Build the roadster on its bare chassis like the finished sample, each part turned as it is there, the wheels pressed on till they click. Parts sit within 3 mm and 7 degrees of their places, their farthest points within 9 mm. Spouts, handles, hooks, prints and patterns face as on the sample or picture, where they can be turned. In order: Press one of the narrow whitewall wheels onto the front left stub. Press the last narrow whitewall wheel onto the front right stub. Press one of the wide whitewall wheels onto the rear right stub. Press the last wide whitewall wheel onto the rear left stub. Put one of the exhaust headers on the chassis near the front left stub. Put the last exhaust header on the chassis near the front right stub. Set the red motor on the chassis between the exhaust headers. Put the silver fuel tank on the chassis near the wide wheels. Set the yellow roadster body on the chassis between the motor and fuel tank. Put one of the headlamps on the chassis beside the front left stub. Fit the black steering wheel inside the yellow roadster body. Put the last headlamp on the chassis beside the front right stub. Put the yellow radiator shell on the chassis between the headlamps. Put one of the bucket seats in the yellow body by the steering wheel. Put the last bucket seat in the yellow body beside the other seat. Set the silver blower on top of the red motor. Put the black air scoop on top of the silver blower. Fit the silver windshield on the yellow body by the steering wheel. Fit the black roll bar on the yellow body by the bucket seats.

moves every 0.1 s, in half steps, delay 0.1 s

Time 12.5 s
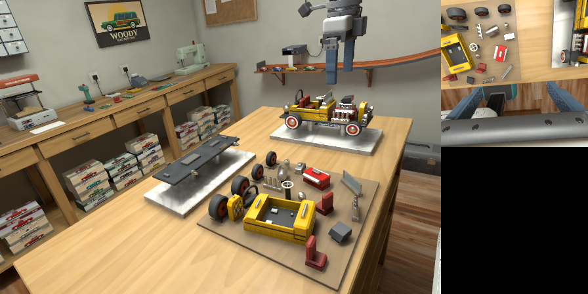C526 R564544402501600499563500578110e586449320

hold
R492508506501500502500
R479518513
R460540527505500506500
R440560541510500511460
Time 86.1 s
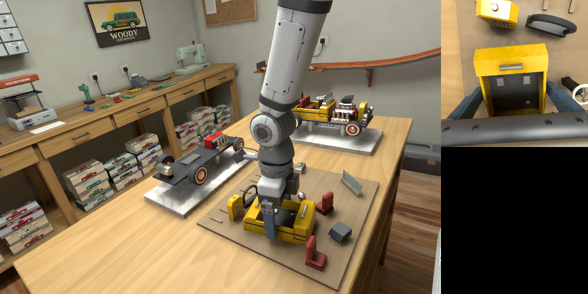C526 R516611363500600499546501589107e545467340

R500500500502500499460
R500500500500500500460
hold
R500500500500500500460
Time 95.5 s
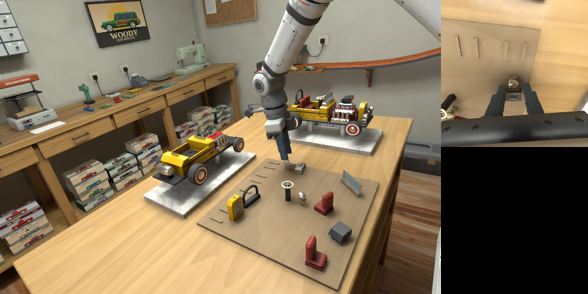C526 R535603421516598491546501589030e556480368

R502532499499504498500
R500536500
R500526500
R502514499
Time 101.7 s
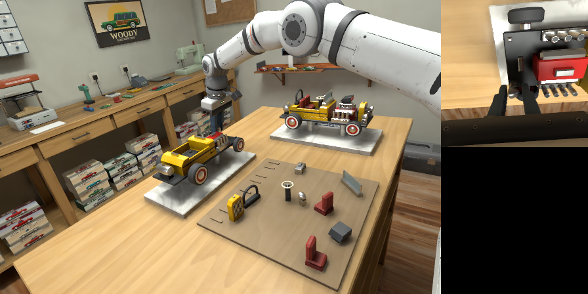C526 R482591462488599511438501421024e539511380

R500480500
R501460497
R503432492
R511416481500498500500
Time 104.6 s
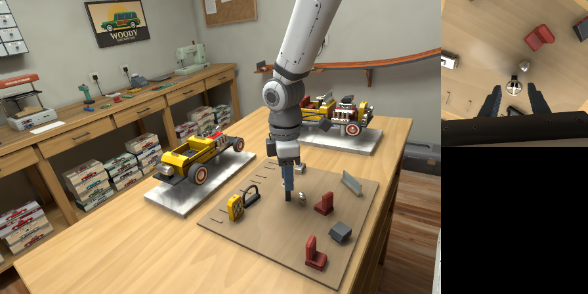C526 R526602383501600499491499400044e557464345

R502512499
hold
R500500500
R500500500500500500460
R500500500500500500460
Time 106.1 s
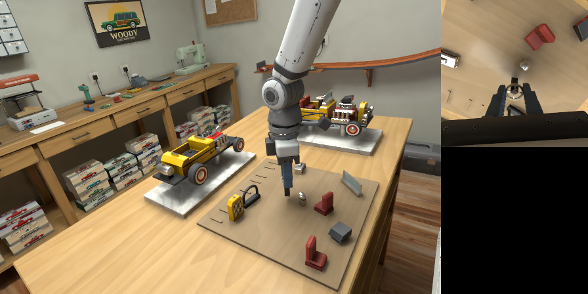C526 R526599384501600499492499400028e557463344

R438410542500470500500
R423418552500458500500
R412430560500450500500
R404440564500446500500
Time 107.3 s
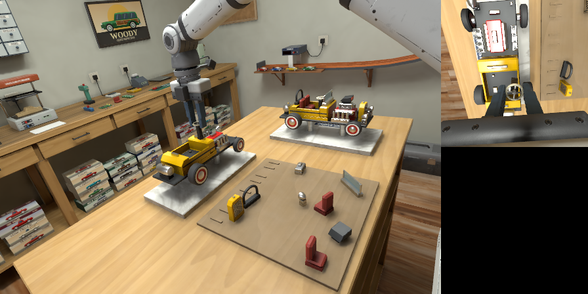C526 R468570423501600499584498445028e532491360

R450550534501480502500
R477542516
R496522504
hold
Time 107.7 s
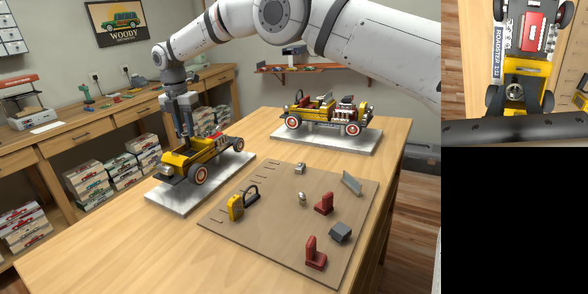C526 R461578428501600499588499453028e526503364

hold
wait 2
R500506500500498500500
R500514500
R500518500
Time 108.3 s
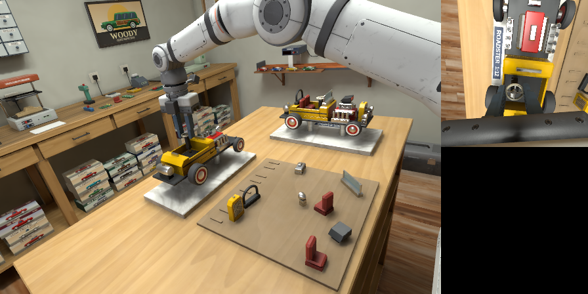C526 R461579428501600499588499453028e526503364

R500516500
R500516500
R500518500
hold
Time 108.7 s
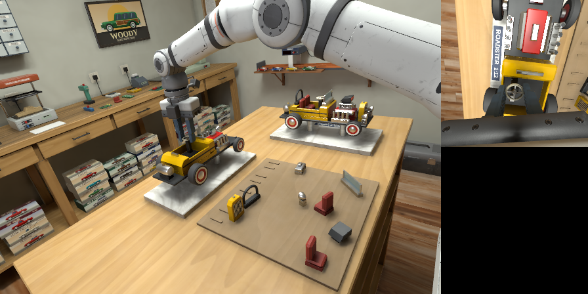C526 R461582428501600499589499454028e526505365

hold
R500504500
R500500500499500498510
hold
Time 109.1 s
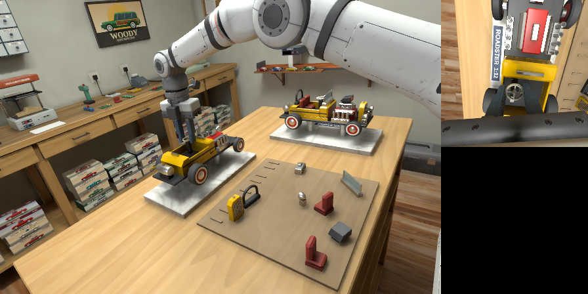C526 R461583428501600499589499454028e526504365

R500498500
hold
hold
hold
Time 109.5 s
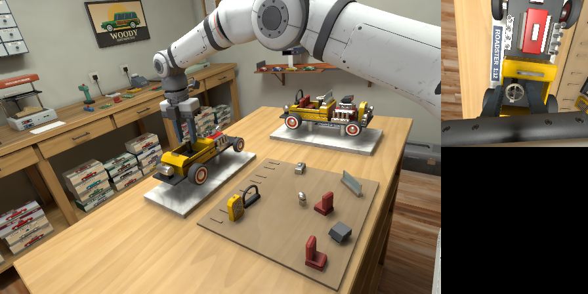C526 R461583428501600499589498454038e526505365

R500480500
R501458497
R506436495
R518430487500502500492
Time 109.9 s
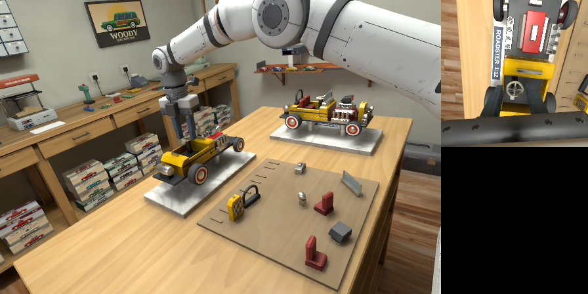C526 R461579428501600499589498454038e526504364

R546440468500510500500
R578462445500516500500
R599486430500522500500
R606508426500526500500
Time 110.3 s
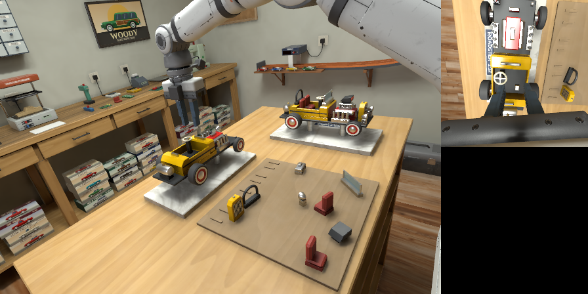C526 R470567422501600499586499448030e534487358

R608528425500528500500
R608536425500526500500
R606542426499524498500
R603548428499524498500
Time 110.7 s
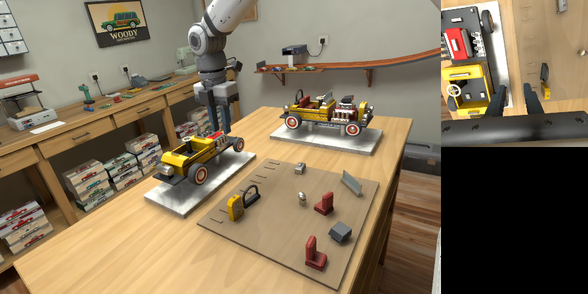C526 R492571406500600500574500433030e548468346

R601556429499524498500
R601558429497524499500
R598564433497522499500
R594568437499522498500
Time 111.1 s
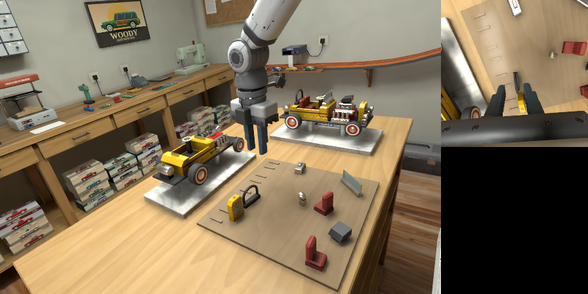C526 R513582391500600500562500421030e558461339

R586576443502520499500
R573576450500516500500
R548566467
R526548485499502498500
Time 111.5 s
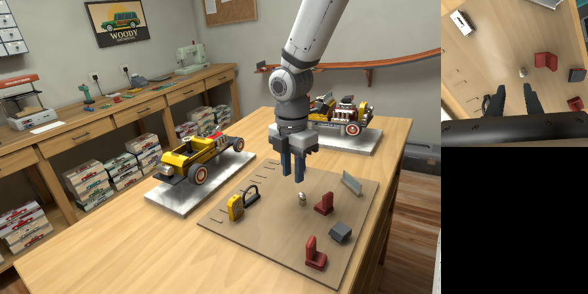C526 R531597379500600500550500413030e561460340

R509526496
hold
R500500500
hold
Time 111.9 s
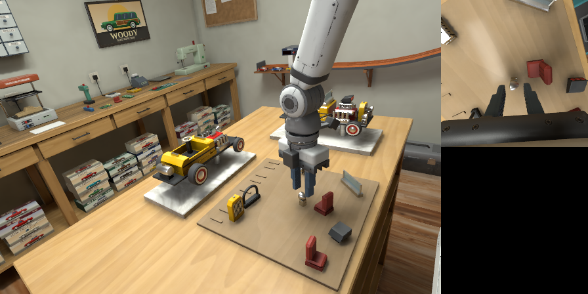C526 R534604377501600499549499413030e559462343

R500502500
R500506500500494500500
R500514500500490500500
R500522500500492500500
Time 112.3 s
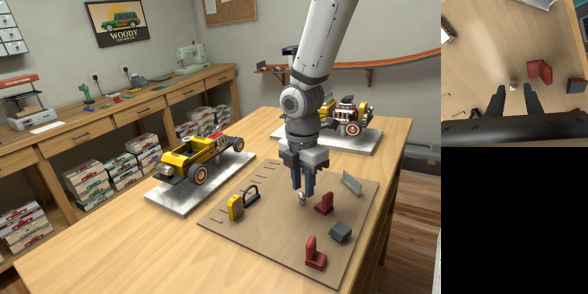C526 R534604377501600499551499414030e559462344

R500526500500496500500
R500522500
R500516500
hold
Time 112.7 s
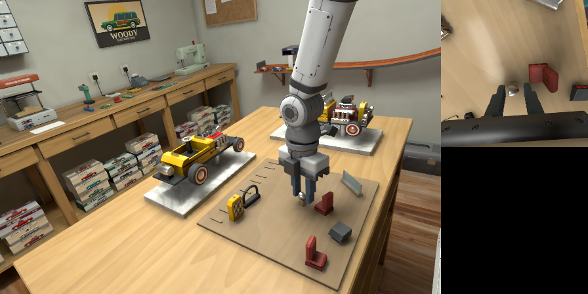C526 R534609377501600499554499416030e556465347

hold
hold
R500500500500500500470
hold
hold
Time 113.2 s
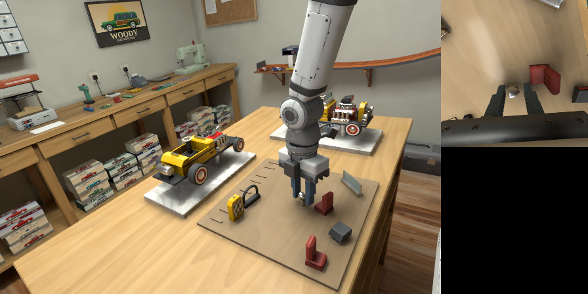C526 R534610377501600499554499416030e556466348

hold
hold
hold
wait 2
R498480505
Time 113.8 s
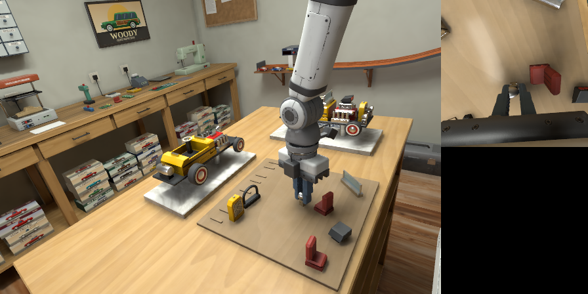C526 R534610377501600499554499416015e556466348

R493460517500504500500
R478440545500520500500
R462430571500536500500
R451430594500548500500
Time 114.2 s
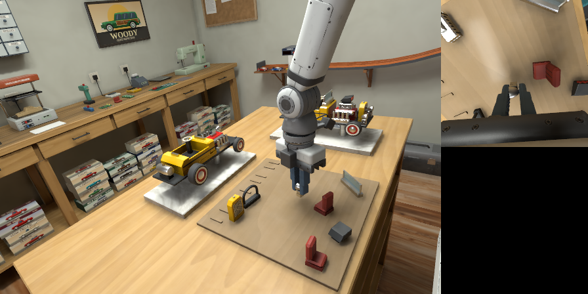C526 R532603381501600499549499413015e558463345

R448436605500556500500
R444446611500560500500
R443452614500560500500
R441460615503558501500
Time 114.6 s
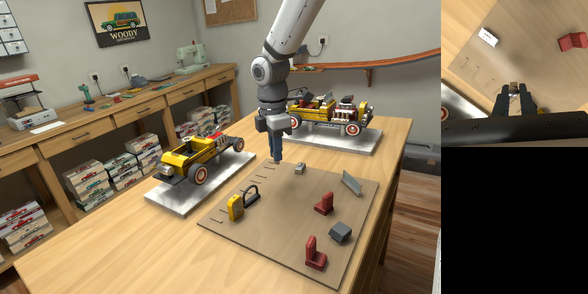C526 R521590402501600499513499401016e558465349

R440466617503560501500
R439474618502562499500
R440482620500564500500
R441498615501560502500
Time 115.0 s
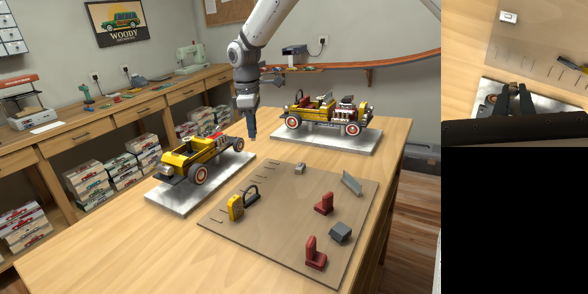C526 R509582426501600499469500405015e552476360

R448512605503550501500
R463528573503530501500
R480534539503514501500
R494522514
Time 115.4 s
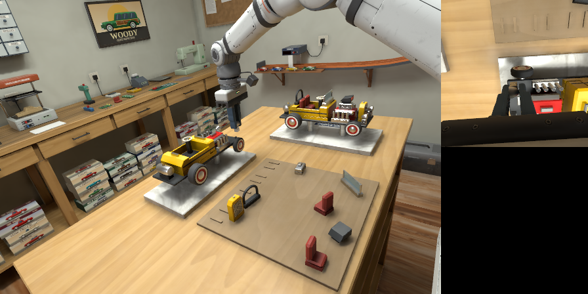C526 R499585447501600499438500421015e545494373

hold
hold
hold
R498506501
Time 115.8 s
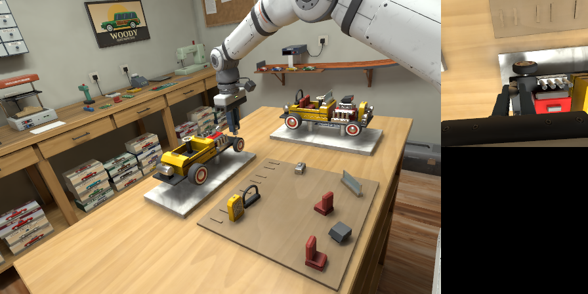C526 R498587449501600500437501423015e544497375

R498514501
R498518501
R500518500
R500516500
